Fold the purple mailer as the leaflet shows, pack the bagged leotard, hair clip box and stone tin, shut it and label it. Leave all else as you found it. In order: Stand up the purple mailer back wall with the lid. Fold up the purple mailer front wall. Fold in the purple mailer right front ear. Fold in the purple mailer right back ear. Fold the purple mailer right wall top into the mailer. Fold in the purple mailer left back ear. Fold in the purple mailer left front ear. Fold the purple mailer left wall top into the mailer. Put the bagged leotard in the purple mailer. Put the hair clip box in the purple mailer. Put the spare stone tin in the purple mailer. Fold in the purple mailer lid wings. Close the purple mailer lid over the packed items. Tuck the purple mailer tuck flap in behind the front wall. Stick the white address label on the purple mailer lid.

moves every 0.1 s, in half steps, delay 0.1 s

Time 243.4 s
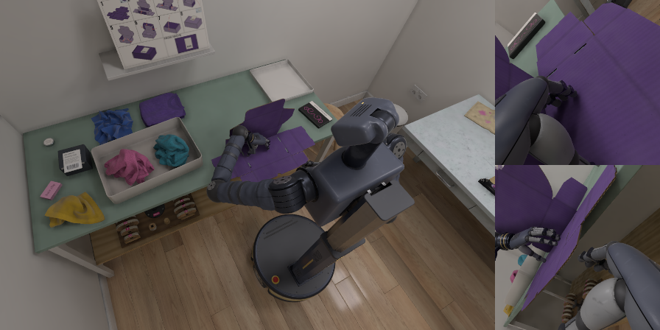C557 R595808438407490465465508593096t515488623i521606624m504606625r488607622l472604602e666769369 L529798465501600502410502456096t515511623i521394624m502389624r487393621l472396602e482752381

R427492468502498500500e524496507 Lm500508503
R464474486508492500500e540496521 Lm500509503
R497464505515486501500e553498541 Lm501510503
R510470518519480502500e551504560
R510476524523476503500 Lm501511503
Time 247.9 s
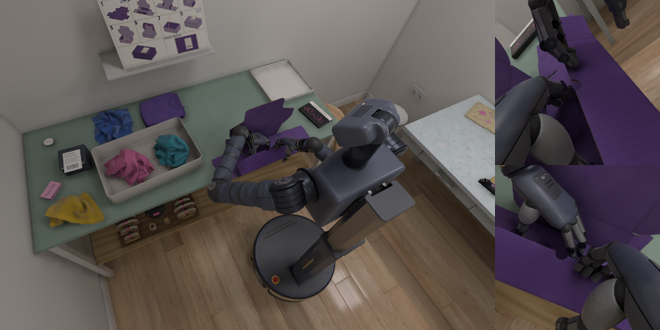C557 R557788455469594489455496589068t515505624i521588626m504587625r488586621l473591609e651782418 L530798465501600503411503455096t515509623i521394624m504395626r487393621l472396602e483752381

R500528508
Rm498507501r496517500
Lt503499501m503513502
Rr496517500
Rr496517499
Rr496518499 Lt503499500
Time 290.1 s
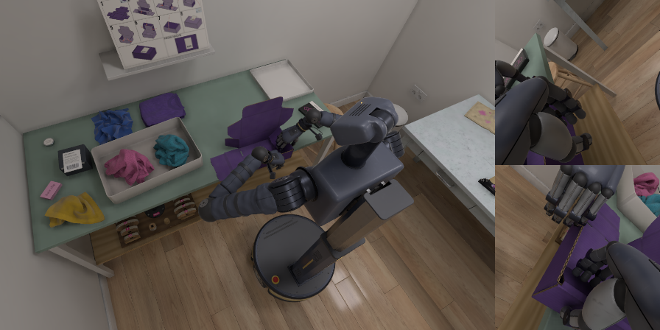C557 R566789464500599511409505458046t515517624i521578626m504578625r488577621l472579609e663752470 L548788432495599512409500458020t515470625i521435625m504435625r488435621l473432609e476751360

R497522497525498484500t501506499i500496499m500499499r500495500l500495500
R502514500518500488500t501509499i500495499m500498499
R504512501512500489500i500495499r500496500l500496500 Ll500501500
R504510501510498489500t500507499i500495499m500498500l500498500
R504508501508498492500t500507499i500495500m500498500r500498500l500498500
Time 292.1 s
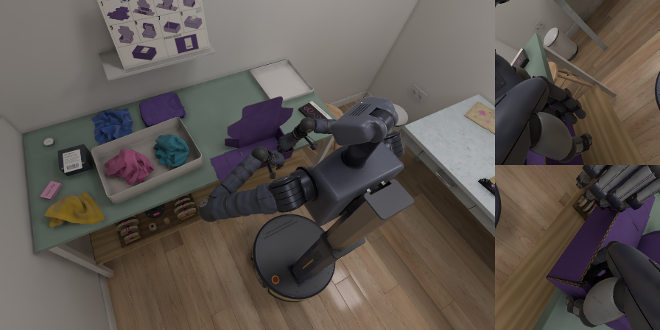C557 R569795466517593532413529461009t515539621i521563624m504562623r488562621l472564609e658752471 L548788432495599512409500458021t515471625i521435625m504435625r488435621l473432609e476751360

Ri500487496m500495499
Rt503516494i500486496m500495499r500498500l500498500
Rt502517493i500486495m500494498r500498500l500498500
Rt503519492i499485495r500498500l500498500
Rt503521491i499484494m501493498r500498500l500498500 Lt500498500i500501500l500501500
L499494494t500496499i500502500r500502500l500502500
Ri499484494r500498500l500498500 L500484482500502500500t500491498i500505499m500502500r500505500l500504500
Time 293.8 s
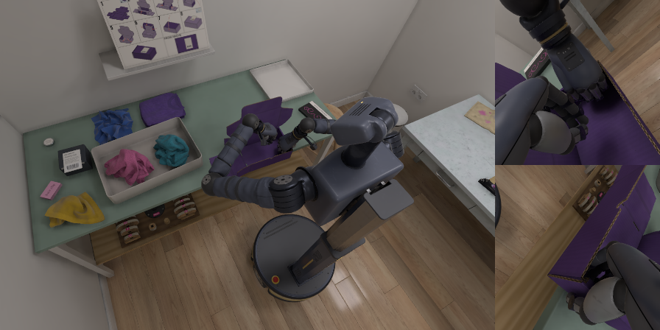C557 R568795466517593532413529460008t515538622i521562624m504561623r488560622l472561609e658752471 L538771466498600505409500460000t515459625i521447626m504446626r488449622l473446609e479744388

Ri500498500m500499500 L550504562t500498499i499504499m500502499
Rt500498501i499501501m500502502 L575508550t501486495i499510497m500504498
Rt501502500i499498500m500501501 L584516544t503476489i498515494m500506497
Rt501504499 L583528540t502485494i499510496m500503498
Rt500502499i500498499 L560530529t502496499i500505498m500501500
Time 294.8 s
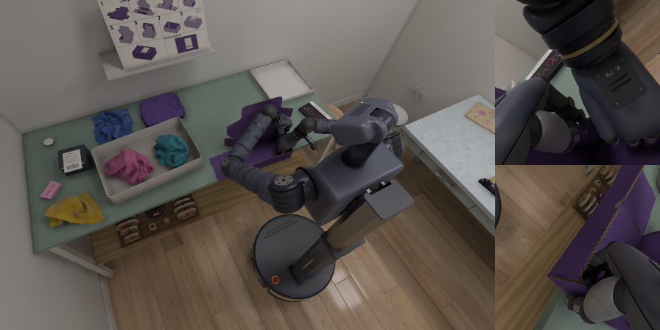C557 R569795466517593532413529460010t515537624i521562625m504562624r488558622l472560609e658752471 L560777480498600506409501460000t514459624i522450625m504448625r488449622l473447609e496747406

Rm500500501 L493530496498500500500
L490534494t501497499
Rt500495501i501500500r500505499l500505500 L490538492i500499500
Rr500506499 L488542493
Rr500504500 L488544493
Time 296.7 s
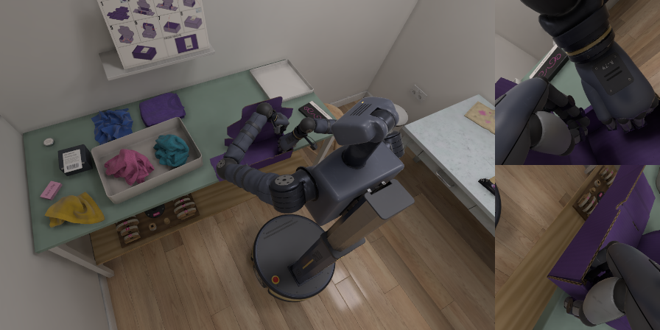C557 R569795466516593532413529460015t515532624i521562626m504562626r488563621l472564609e658752471 L549771474498600505409500459001t514461624i522446626m504446625r488446621l473444609e486744398

L422484455493492496500t500506500i499494499m500495500r500494500l500494500
L440482457486486493500m500496500r500496500l500495500
L453482458481480490500t501503500i500496500m500496500r500496500l500496500e467484456
R504500501 L459482458479476489500t501504500i500496500m500495500r500496500l500496500
R523500511 L461482456478476487500t501502500m500497500
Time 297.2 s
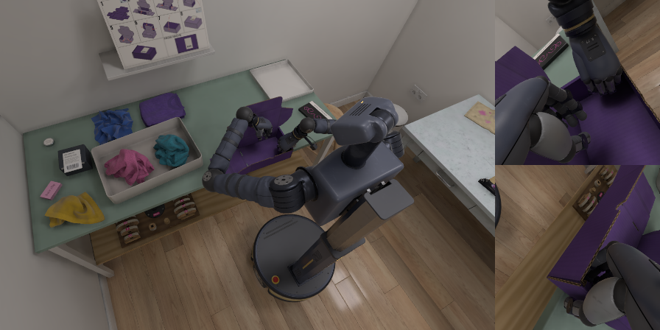C557 R569795466516593532413529460015t515532624i521562625m504562626r488563621l472564609e659752471 L531766462504600495414501448017t515469624i522437625m504438625r488437621l473435609e475741384

R546500522500498500500 L466484459478476485500t500503500i499497500m500497500r500496500l500496500
R567502531500496500500 L495490479480474484500m500498500
R581502538500496500500 L528498496482474484500t500503500i500497500m500497500r500497500l500497500
R586502541500496500500 L542502504481476482500i500498500
R583500540500496500500 L542502504483476481500t500503500i500497500m500497500r500497500l500497500
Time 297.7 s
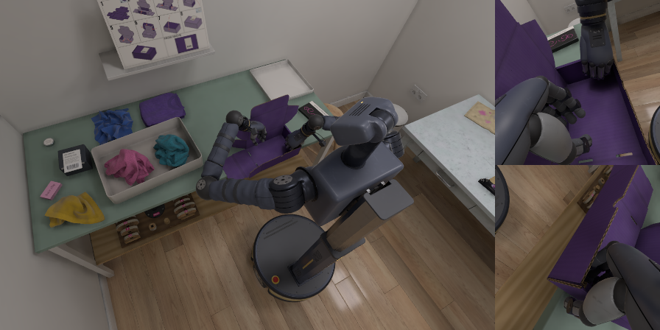C557 R584795473516593533414529458015t515532624i521562626m504562626r488563621l472564609e677744469 L530764455522595480429502429025t515473624i521433625m504433625r488432621l473430609e474742379

R571500532500496498500 L540502505485476481500r500498500
R555498526t500499500i500501500m500501500r500501500l501502500 L540502503485476481500t500503501i500497500m500497500r500497500l499497500
R530500515500498500500 L540502503483476479500
R512502505t500498500i500502500m500502500r500502500l500502500 L535504502485476479500t500503500i500498500m500498500r500498500l500498500
Rt500498500 L515506492489474480500
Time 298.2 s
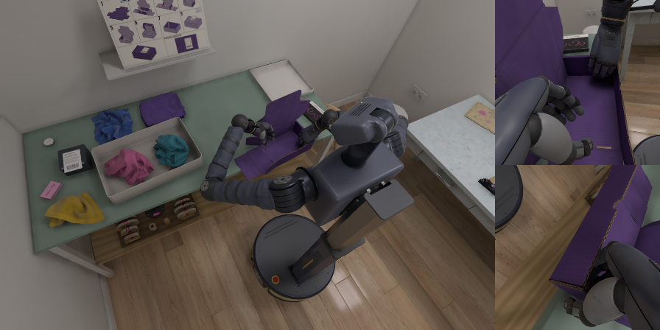C557 R599795480514593533415529456017t515531624i521563626m504563626r488564621l473566609e688736466 L542764456545585473447501415033t515477625i521429625m504429625r488428621l472427609e477747378

Rt500497500i500502500m500502500r500503500l500502500 L492510483493474479500t500502500i500499500m500498500r500498500l500498500
Rr500502500 L478512478497474478500i500499500
R498494499t500497500i500503500m500503500r500503500l500503500 L474512477497472478500t501502500i500498500m500498500r500498500l500498500
R498470500 L474512477497472478500
R500444500t500497500i500503500m500503500r500503500l500503500 L476512477497474478500t500502500i500498500m500498500r500498500l500498500
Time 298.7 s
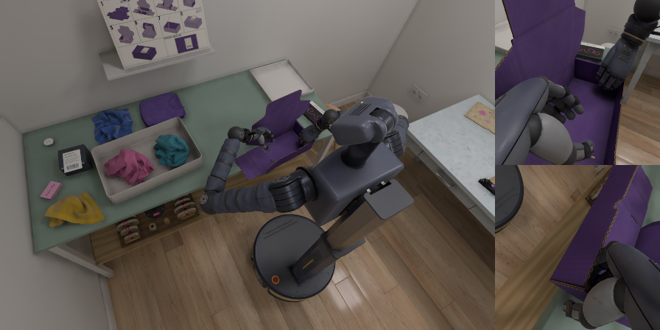C557 R599794480515593533415529456024t515527624i521566626m504567626r488567621l473569609e688735466 L539766452566573483471504404038t515480624i521427625m504427625r488426622l473424609e476751361

R502432500 L478514474497474478500r500499500
R502432500t501497500i500503500m500503500r500502500l500503500 L476514475497472478500t500502500i500498500m500498500r500498500l500498500
R500432500 L476512477497472478500i500499500r500499500
R496436501t500497500i500503500m500503500r500503500l500503500 L476512477497474478500t500502500i500498500m500498500r500498500l500498500
R484458500494502501500t500497500i500503500m500503500r500503500l500503500 L478514476497474480500i500499500r500499500
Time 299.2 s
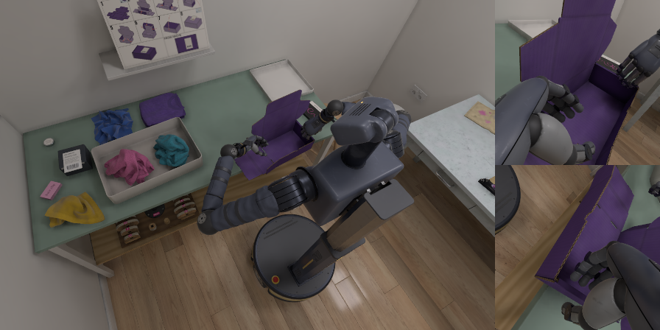C557 R599775480514593533415529456032t515523624i521570626m504571626r488570622l473573609e688729470 L533769446582557501497505400043t515482624i521424625m504424625r487424622l473422609e477751342

R469484499489502505500t500497500i500503500m500503500r500504500l500503500 L478516476497472480500t500502500i500498500r500498500
R463496499485502508500t500496500i500504500m500504500r500504500l500504500 L478514476497472478500i500499500m500499500l500499500
R463496500485502508500 L480512478497476478500e508488449
R465496500485502508500t500495500i500505500m500504500r500504500l500504500 L487508487497486486500
R463496499485502508500t500497500i500503500 L495504497499494496500
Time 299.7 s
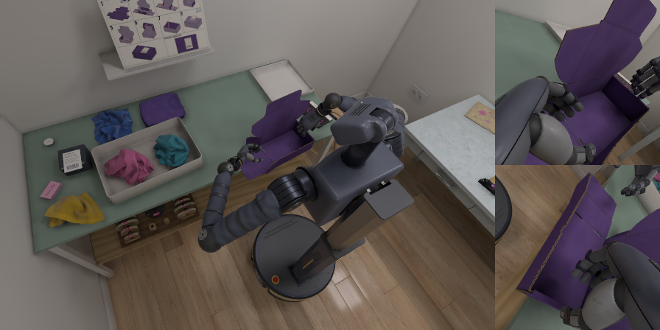C557 R590771479510597522413520454042t515518624i521576626m504576626r488576622l473578609e681733473 L528772440589541520522501402047t515484624i521423625m504422625r487422621l473420609e479748328

R463498499485502508500t500495500i500505500m500505500r500505500l500505500
R463498500487502507500t500497500i500503500m500503500r500503500l500503500
R463496500487502507500t500494500i500505500m500505500r500505500l500505500
R463496499485502508500t500497500i500503500m500503500r500503500l500503500
R465496498485502508500t500494500i500505500m500506500r500506500l501503500
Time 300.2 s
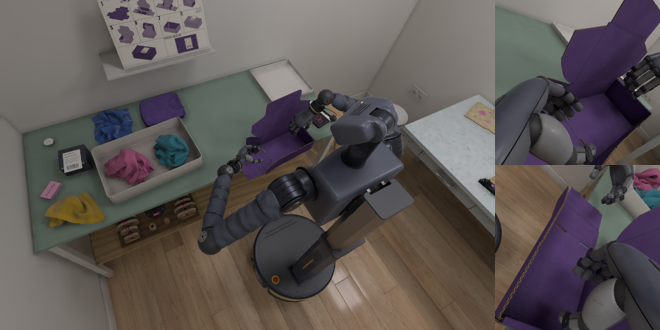C557 R580770479504600509411508454056t515512624i521582626m504582626r487583622l472585610e673737475 L528772441589541521523500403047t515484624i521423625m504422625r487422621l473420609e479748328

R467498500487502507500t500497500i500503500m500503500r500503500l500503500
R473504500491502506500t500494500i500506500m500506500r500506500l500503499
R484512502493500504500t500496500i500503500m500503500r500503500l500503499
R495520503497500503500t500494500i500506500m500506500r500506500l500505498
R501524506i500504500r500504500e505502497
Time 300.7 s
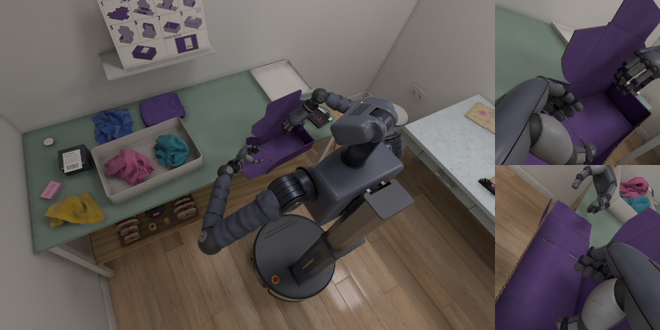C557 R573772479499600499411499455069t515505624i521589626m504589626r487589622l473588609e669740475 L528772441589541521523500403047t515484624i521423625m504422625r487422621l473420609e479748328

R504526507t500494500i500505500m500505500r500505500l499507498
R504526507i500504500m500504500r500504500l499506498
R506528507t500495500i500505500m500505500r500505500l499506497
R506528507t500496500i500505500m500505500r500505500l500504498
R504528507t501495500i500504500m500505500r500505500l500504498
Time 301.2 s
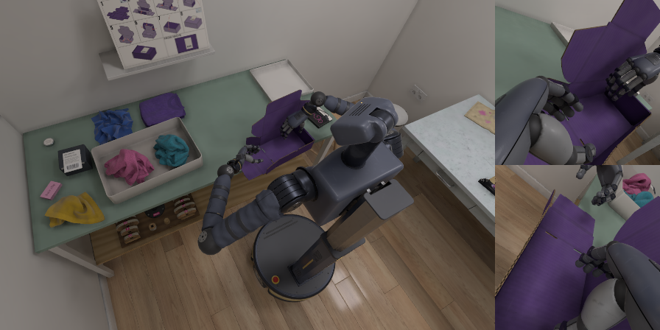C557 R574779480498600500411498455085t514497624i521597626m504597626r487597622l472596606e670742474 L528772441589541521523500403047t515484624i521423625m504422625r487422621l473420609e479748328

R503526505t501496500i500504500m500504500r500504500l500506497
R503526505t500496499i500504499m500504499r500504500
R504526507t500496499i500504499m500505499r500504500l499505497
R504526507t500496499i500504499r500504500l499504498
R503524505m500503500
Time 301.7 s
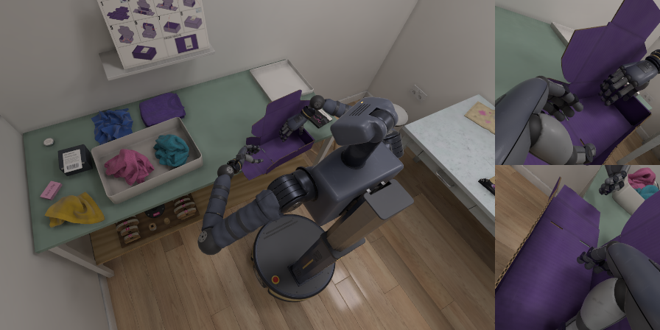C557 R575786482498600499411498455096t515489624i521605625m504604625r487605622l472601604e670744472 L528772441589541521523500403047t515484624i521423625m504422625r487422621l473420609e479748328

R503516503
hold
hold
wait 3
R501498498
hold
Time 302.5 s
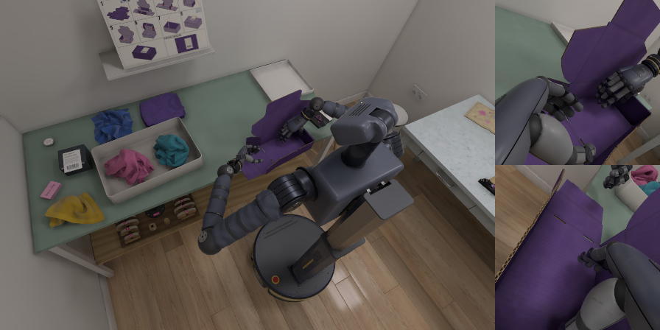C557 R575789483498600500411498455096t515488623i521605624m504606625r487607622l472604602e671744472 L528772441589541521523500403047t515484624i521423625m504422625r487422621l473420609e479748328

hold
hold
R498516499500496498500
R494532499500492498500 L498504500500498500500
R492538500501490498500 L491528504501486498500
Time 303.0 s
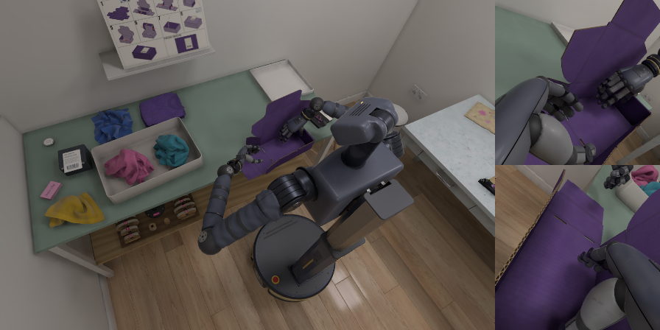C557 R575791482499600499412499453096t515488623i521605624m504606625r487607622l472604602e669746472 L528772441589541521523500403047t515484624i521423625m504422625r487422621l473420609e479748328

R492538500501490498500 L480554511501472496500
R491538498501490498500 L477566514503464493500
R493536497501490498500 L475564516503464493500
R498528499 L468554530501470496500
L458540549500478498500t500502500i500498500m500498500r500498500l500498500
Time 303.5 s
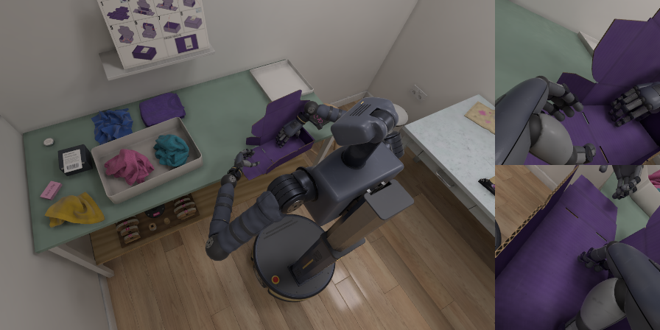C557 R572798483498600500416499446096t515488623i521605624m504604624r487607622l472604602e665748471 L522786445582536545548500412047t515484624i521423625m504422625r487422621l473420609e488756325

Rm500503502 L447522570
Rm500504502 L442508584t500502500i500497500m500498500r500498500l500498500
Rm499505502 L445502589
Rm499506502 L451502588t500502500m500498500r500499500l500498500
L457500586500498500500r500499500l500499500
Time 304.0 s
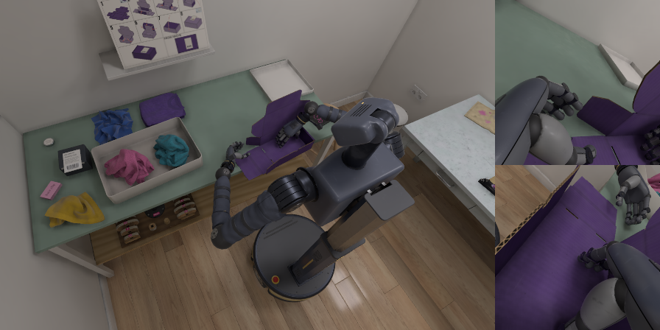C557 R572798483497600500416498446096t516487623i521605624m505603624r487607622l472604602e665748471 L508790465579535550554500416052t515486624i521419625m504420625r487419621l473417609e489764344

Rt499501500m499507502 L464502584e497506585
L477502588
R501526498m498508502 L495502583
Rt499501501 L531502552
Rm498509501 L557502515
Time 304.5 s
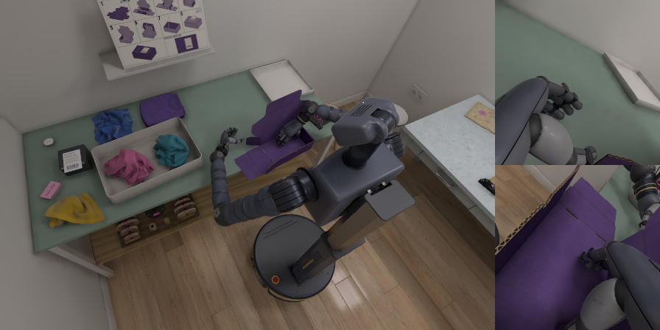C557 R573798483496600499416497446096t516488623i521605624m505604626r487607622l472604602e666748471 L506789487579535550554500416054t515488624i521419625m503418625r487419621l473416609e491766364

Rm498509500 L543502482
Rm498510499 L521504460
Rm497511499 L518508455t503507500
Rt499501500m497512499 L520508454t504508501
Rt499501500m497512499 L520504454t503505500
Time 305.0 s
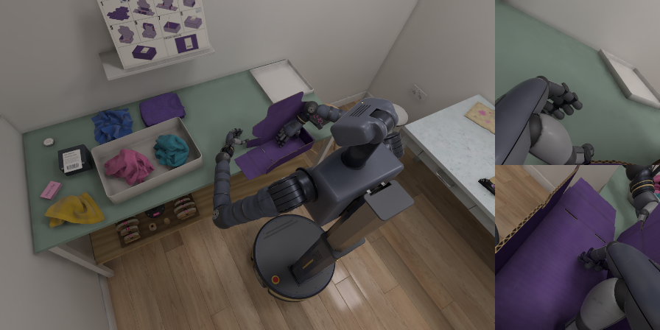C557 R572798483496600499416497446096t515488623i521605624m504604626r487607622l472604602e666748471 L512789479579535550554500416053t515487624i521419625m503418625r487419621l473416609e489765354

L523502451t501503500
Rm498507499 L535504455e488484458
L545502465e490488467
Rt500501500m499502500 L553500481t499500500e508504482
Rm500499501 L559500496r500501500l500501500
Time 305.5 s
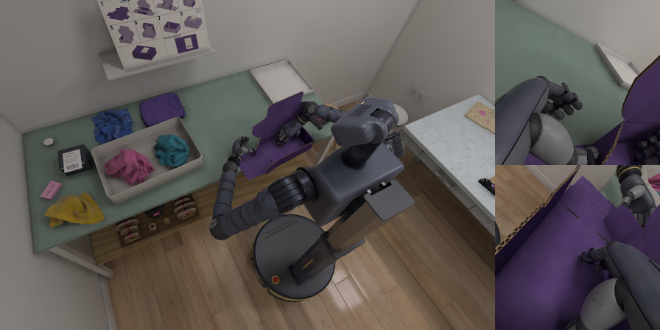C557 R572799483498600500416498446096t514487622i521605624m502615624r487607622l472604602e665748471 L521789468578536551555500416055t516489624i521419625m503418625r487419621l473416609e488763344

Rm500496502 L557502515t499495500i500503500m501502500
Rt501503501m500493503 L550502529t500489499i500506499m501503499r500503500l500503500
Rt501504501m501492503 L538502532t501479497i500511499m500506499
Rt501505501m501490503 L527502527t502478496i500512498m500507499r500505500l500505500
Rt501506501m501488503 L520502522t502479495i499512498m500509499
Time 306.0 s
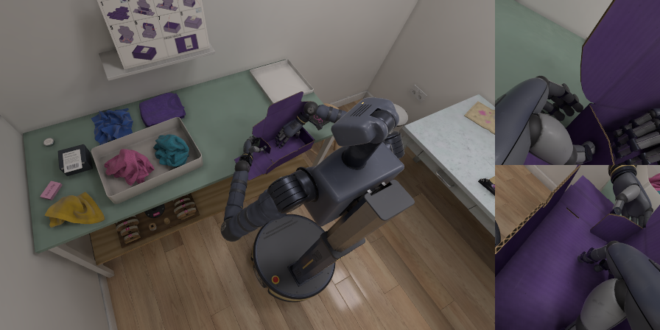C557 R572799483498600500416498446096t515486622i521605624m503615624r487607622l472604602e665748471 L534789472579535551554500416034t515474623i521428625m504423624r487421621l473419609e501772349

Rm501486503 L517502521t501489498r500509500l500509500
Rm501485503 L512502518t500498500m500505500r500510500l500510500
Ri500502499m502483503 L509502512t500502501i500506499m500503500r500508500
Rm502482503 L507502511t500504501i501503500
Rm502481504 L507502513t500499500i501504500m500503500r500503500l500503500
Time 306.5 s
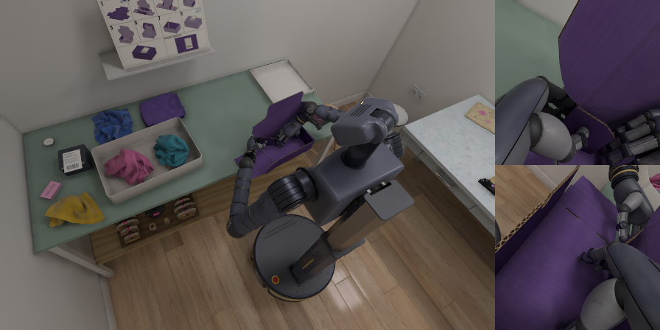C557 R572798482498600500416499446096t515488622i521604625m503613623r487607622l472604602e664748472 L538789476578535551555500416015t515464621i520436623m504432624r487434622l473432609e504775352

Ri500504499m502480504 L509502512t501490497i500506499m500504500
Ri500505498m502480504 L502502508t501492498i500504499m500502500
Rm502478504 L474502488t501500500i499500500m500499500r500499500l500499500
Ri500501500m502478503 L447502467t500504501i500499500r500499500l500499500
Ri500499501m502478503 L442502462t499505501i500498500m500497500r500498500l500498500
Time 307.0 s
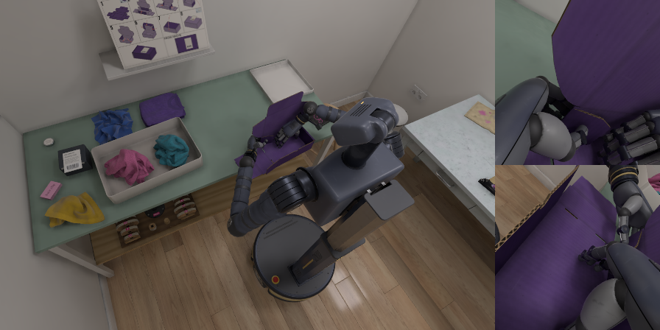C557 R571798482498600500416498446096t516489622i521608623m504610624r487607622l472604602e665748472 L535789475578535551554500416010t516462621i521438624m504435624r487435622l473433609e499772350

L454500472t499505501i500497500m500497500r500497500l500497500
Rm501481503 L476502485t500507501i500496500r500494500l500494500
L491502498t500508502i500495501m500498501
Lt500508502i500496501m500498501
Rm502487503 Lt500507502i500497501m500498501l499499500
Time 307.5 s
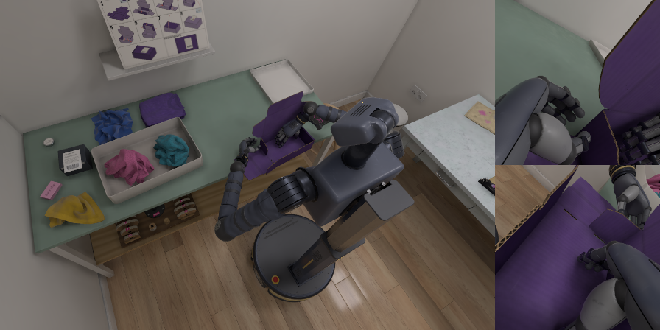C557 R571798482497600500416497446096t516490623i521605625m504601625r487607622l472604602e665748471 L527789470579535551554500416025t515471623i521432624m504431624r487429622l473427609e492767346

Rt499502501m502489503 Li500498501
Rm502492503
Rm502494502 L501502504
Rm502496502 L501504506t500501500
Rt499501500m502497503
